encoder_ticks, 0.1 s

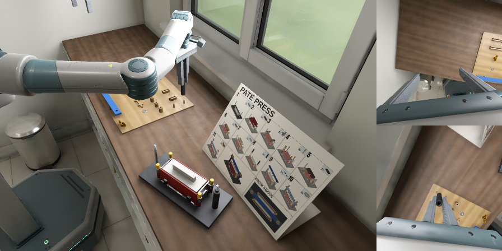R joints 85 55 -77 81 -95 98 -66, 666 -458 145, 0 -1 -100, -100 -2 0, 19. L joints 109 37 -94 81 104 -99 45, 676 257 291, 0 0 -100, 0 -100 0, 128. Torso joints 660. Base. Camera -72 -1119 795, 56 48 -68, 65 -76 0
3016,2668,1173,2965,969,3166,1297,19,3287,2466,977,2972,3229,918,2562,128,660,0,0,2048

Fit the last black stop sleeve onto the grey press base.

3033,2774,1195,3087,1007,3208,1318,0,3288,2466,977,2973,3229,918,2562,128,660,0,0,2048
